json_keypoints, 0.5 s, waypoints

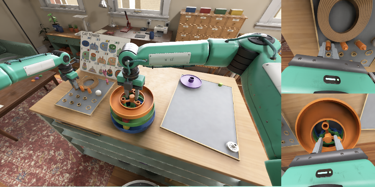R 522 42 153, 0 1 -100, -30 -95 -1, 39. L 717 443 40, 0 2 -100, -51 -86 -1, 18. Base. Camera 138 2 560, 70 0 -71, 0 -100 0
{"right": {"points": [521.6, 40.9, 272.6, 530.4, 70.6, 153.0, 512.9, 14.3, 152.2]}, "left": {"points": [717.6, 440.6, 160.2, 707.8, 426.4, 40.0, 726.8, 458.8, 40.5]}, "base": [0.0, 0.0, 0.000]}

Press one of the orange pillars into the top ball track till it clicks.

{"right": {"points": [521.6, 41.1, 287.1, 530.3, 71.0, 167.5, 512.9, 14.7, 166.7]}, "left": {"points": [717.4, 441.4, 160.0, 712.0, 434.4, 39.9, 722.3, 451.9, 40.1]}, "base": [0.1, 0.0, 0.000]}
